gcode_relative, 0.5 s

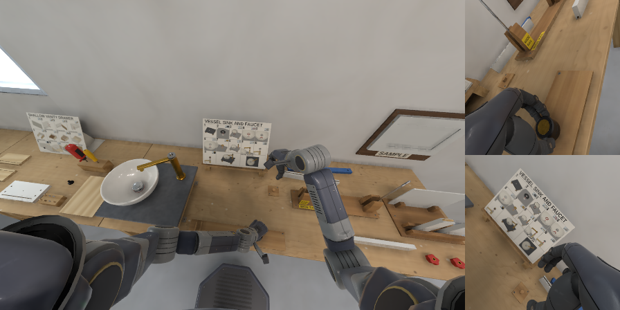R 500 -118 1154, 0 0 -100, 96 28 0, 54, tips 15 12 124, 24 82 125, 7 81 125, -10 40 66, -22 39 59. L 332 -100 794, 0 -1 -100, -75 66 -1, 30, tips 15 -24 124, 24 -69 126, 6 -68 125, -10 -42 56, -22 -42 51. Base. Camera 111 9 1679, 65 8 -76, 13 -99 0

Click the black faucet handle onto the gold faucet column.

T2 G91 G1 X14.0 Y24.2 Z58.0 A-0.1 B0.0 C3.5 S14.6
T2 M100 (thumb) 0.8 -3.6 -2.9
T2 M100 (index) -1.0 3.1 -1.7
T2 M100 (middle) 0.1 3.0 -2.0
